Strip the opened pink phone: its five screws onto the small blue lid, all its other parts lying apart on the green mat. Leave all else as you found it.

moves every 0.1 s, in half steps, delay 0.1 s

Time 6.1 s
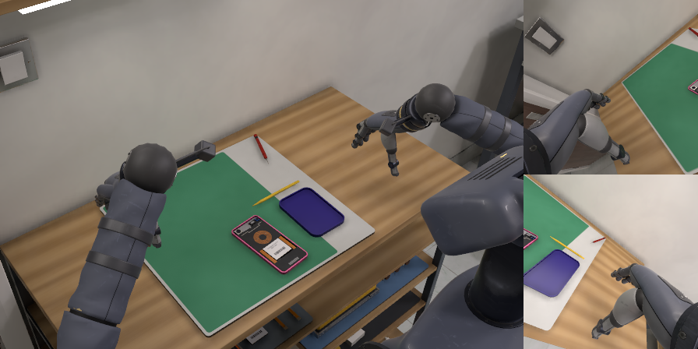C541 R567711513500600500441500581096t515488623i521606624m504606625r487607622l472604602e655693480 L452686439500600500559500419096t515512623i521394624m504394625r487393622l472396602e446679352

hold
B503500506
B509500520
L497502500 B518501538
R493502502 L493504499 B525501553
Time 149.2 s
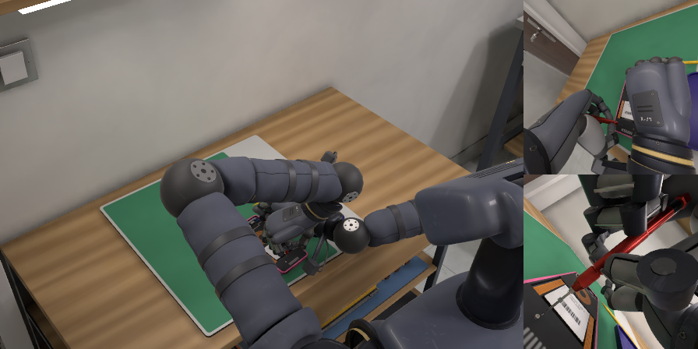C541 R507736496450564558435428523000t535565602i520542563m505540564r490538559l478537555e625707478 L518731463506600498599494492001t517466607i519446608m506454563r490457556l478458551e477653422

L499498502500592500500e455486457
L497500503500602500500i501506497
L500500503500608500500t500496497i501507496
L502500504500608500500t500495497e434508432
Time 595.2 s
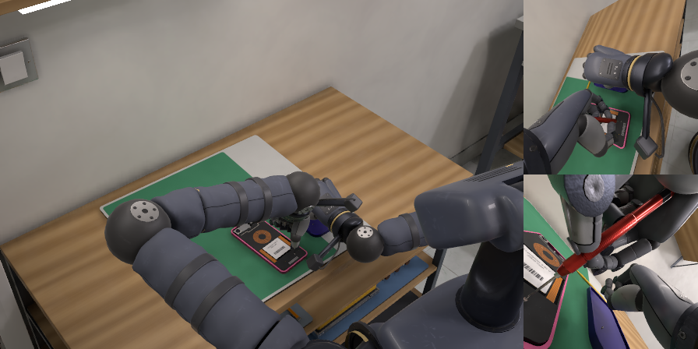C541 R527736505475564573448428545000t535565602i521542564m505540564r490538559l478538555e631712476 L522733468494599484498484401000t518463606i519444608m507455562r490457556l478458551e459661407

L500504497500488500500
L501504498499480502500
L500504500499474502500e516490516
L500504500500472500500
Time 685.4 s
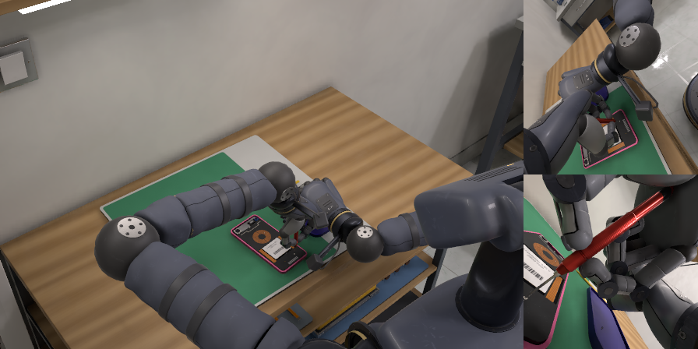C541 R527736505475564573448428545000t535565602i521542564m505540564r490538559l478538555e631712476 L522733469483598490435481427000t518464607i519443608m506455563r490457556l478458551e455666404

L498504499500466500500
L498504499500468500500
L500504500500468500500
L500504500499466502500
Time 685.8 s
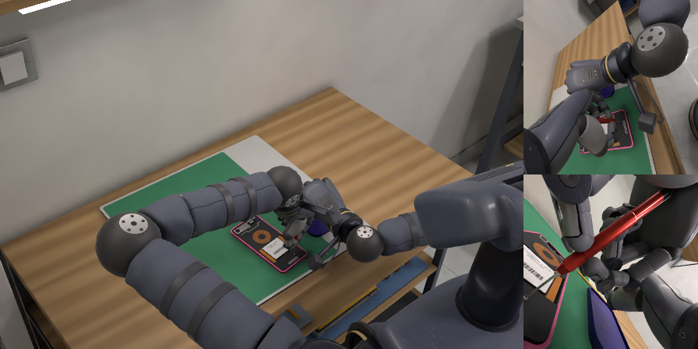C541 R527736505475564573448428545000t535565602i521542564m505540564r490538559l478538555e631712476 L522733469486598487454482413000t518464607i519443608m506455563r490457556l478458551e456664405

L500504500499466502500e510488510
L500504500500468500500
L498504499500468500500
L498504499500466500500
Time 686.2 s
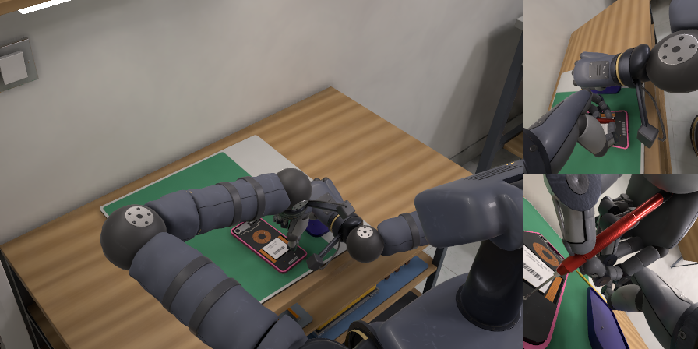C541 R527736505475564573448428545000t535565602i521542564m505540564r490538559l478538555e631711476 L522733468489598483477481404000t518464607i519443608m506455563r490457556l478458551e458663406

L500504500500466500500
L500504500499468502500
L500504500499468502500e514492514
L500504500500466500500
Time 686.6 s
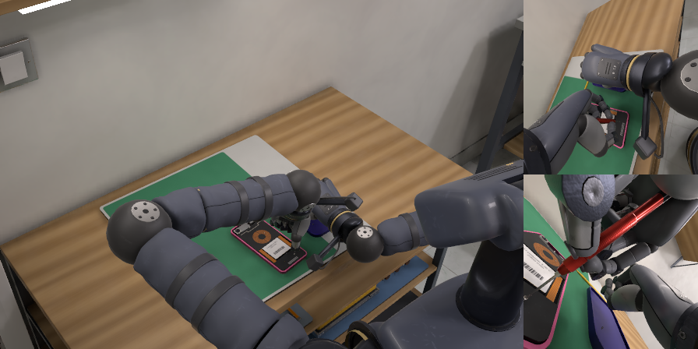C541 R527736505475564573448428545000t535565602i521542564m505540564r490538559l478538555e631712476 L522733468494598481501481402000t518464607i519443608m506455563r490457556l478458551e460662408

L498504499500466500500
L500504500500468500500
L500504500500468500500
L500504500499468502500
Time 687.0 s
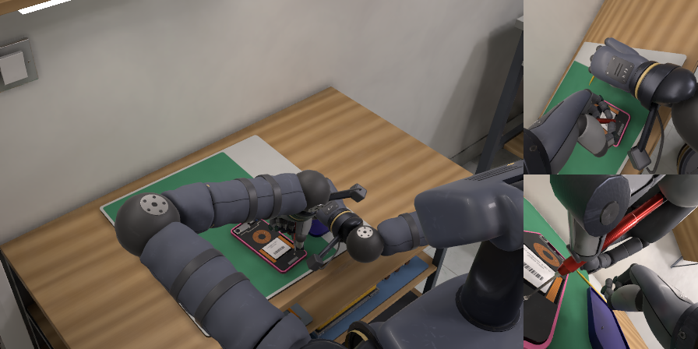C541 R527736505475564573448428545000t535565602i521542564m505540564r490538559l478538555e631712476 L522733468499598481525481405000t518464607i519443608m506455563r490457556l478458551e462661411

L500504500499474502500
L500504500500482500500e511494509
L500504500500490500500
hold
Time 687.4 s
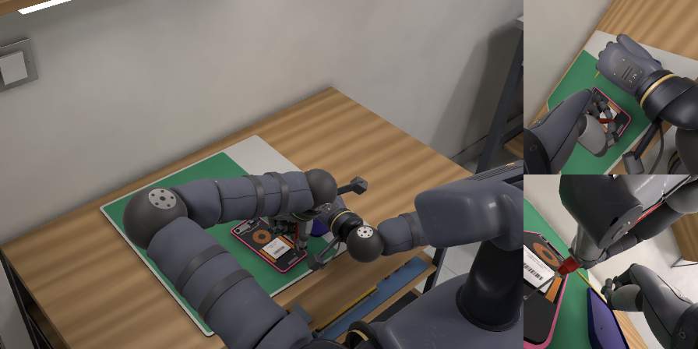C541 R527736505475564573448428545000t535565602i521542564m505540564r490538559l478538555e631712476 L522733468502598481541482411000t518464607i519443608m506455563r490457556l478458551e465660413

hold
hold
hold
hold
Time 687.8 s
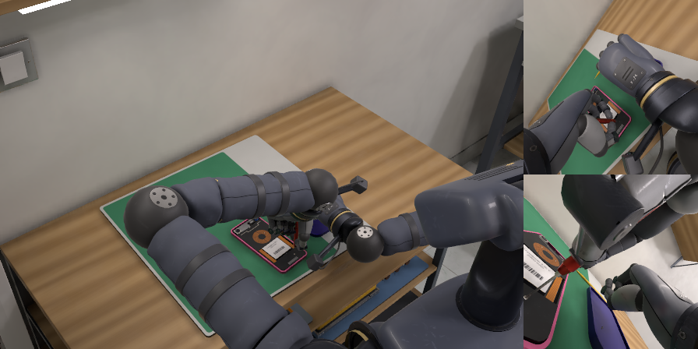C541 R527736505475564573448428545000t535565602i521542564m505540564r490538559l478538555e631712476 L522733468502598480542482411000t518464607i519443608m506455563r490457556l478458551e465660414

hold
L501504498500496500500
L501504498500490500500
L501504498498484499500
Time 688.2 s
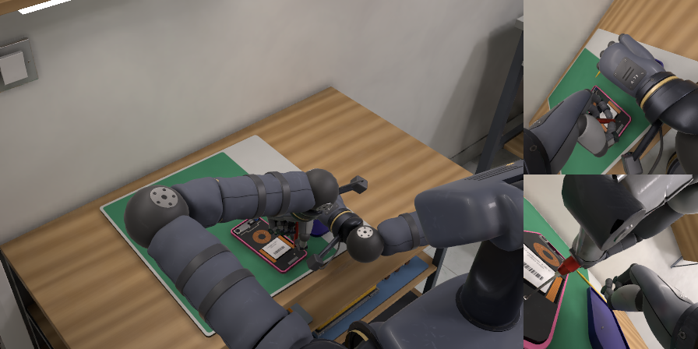C541 R527736505475564573448428545000t535565602i521542564m505540564r490538559l478538555e631712476 L522733468502598481544482412000t518464607i519443608m506455563r490457556l478458551e465660414

L501504498498478499500
L500504500500474500500
L500504500499470502500
L501504498499468502500
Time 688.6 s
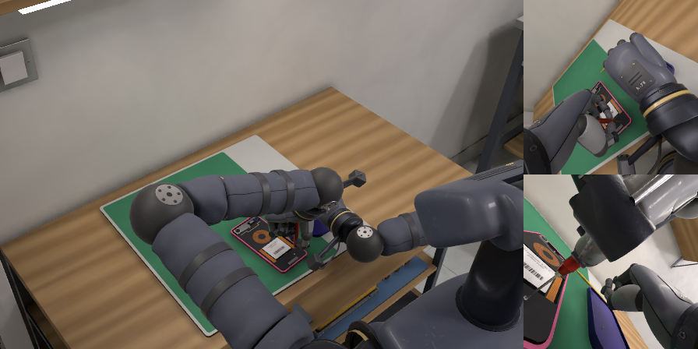C541 R527736505475564573448428545000t535565602i521542564m505540564r490538559l478538555e631712476 L522733468506598481558481421000t518464607i519443608m506455563r490457556l478458551e467660416

L501504498500468500500
L500504500500468500500
L501504498498466499500e515500513
L501504498498466499500
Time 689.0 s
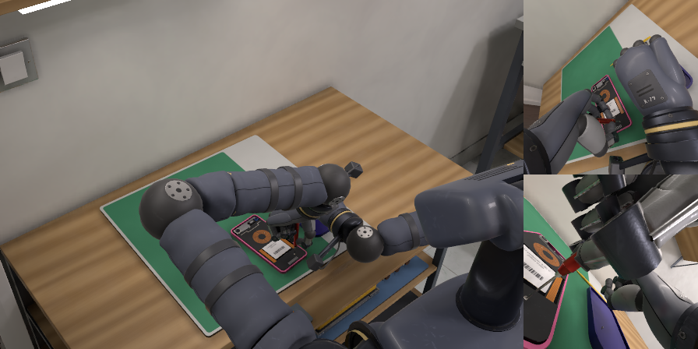C541 R527736505475564573448428545000t535565602i521542564m505540564r490538559l478538555e631712476 L523733468510598483575481437000t518464607i519443608m506455563r490457556l478458551e470660418

L500504500500468500500
L501504498500468500500
L501504498499466502500
L501504498499466502500
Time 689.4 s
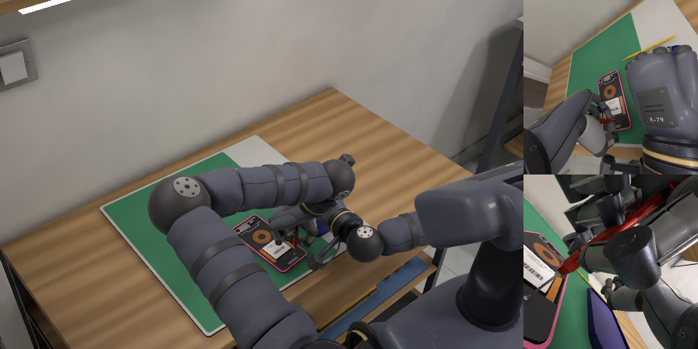C541 R527736505475564573448428545000t535565602i521542564m505540564r490538559l478538555e631712476 L523733468514598486588481457000t518464607i519443608m506455563r490457556l478458551e473661421

L500504500498468499500
L500504500498468499500e511502509
L501504498500468500500
L501504498500468500500
